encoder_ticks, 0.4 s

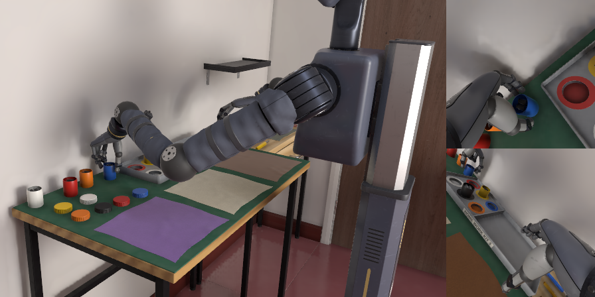R joints 70 84 -88 124 -133 27 -142, 496 -283 122, 27 12 -96, 87 41 29, 96, tips 15 -12 123, 21 106 124, 4 106 125, -13 107 122, -28 104 102. L joints 51 20 -41 69 30 -68 22, 704 168 43, 0 0 -100, -99 11 0, 53, tips 15 -13 124, 24 -81 126, 6 -80 125, -10 -40 66, -22 -39 59. Torso joints 651. Base. Camera -226 1129 541, 45 -84 -31, -87 -49 5
2848,2999,1048,3463,536,2361,435,96,15,-12,123,21,106,124,4,106,125,-13,107,122,-28,104,102,2631,2273,1587,2836,2387,1273,2302,53,15,-13,124,24,-81,126,6,-80,125,-10,-40,66,-22,-39,59,651,0,0,2048

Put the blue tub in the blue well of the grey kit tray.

2848,2999,1048,3463,536,2361,435,96,15,-12,123,21,106,124,4,106,125,-13,107,122,-28,104,102,2631,2273,1587,2837,2387,1273,2302,38,15,-20,124,24,-71,126,6,-72,125,-10,-40,65,-21,-39,59,651,0,0,2048
